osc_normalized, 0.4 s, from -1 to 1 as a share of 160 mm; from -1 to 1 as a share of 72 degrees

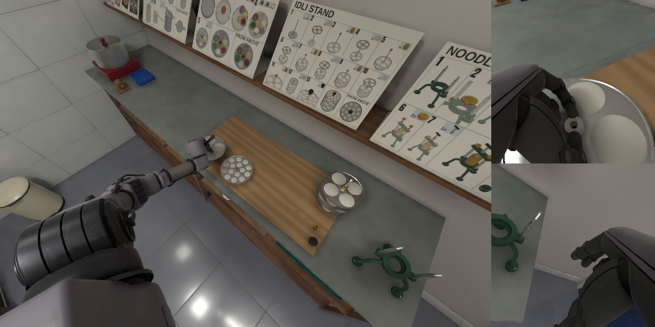R 523 -318 283, 0 -13 -99, 99 -11 1, 96, tips 15 -12 123, 26 105 124, 5 106 125, -16 106 122, -40 102 103. L 386 692 39, 46 -1 -89, 11 -99 7, 7, tips 15 -29 108, 22 -59 110, 5 -44 64, -12 -42 57, -27 -39 53. Base. Head 56 57. Camera 199 58 850, 30 46 -84, 83 -55 0

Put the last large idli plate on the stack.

[0.000, 0.000, 0.000, 0.000, 0.000, 0.000, -1.00, 0.000, 0.000, 0.000, 0.000, 0.000, 0.000, 0.000, 0.000, 0.000, 0.000, 0.000, 0.000, 0.000, 0.000, 0.000, -0.002, 0.002, 0.160, 0.000, 0.000, 0.000, 1.00, 0.004, -0.009, -0.002, 0.000, 0.010, -0.005, 0.000, -0.007, -0.008, 0.000, 0.000, 0.000, -0.002, -0.007, -0.006, 0.000, 0.000, 0.000, 0.000, 0.000]
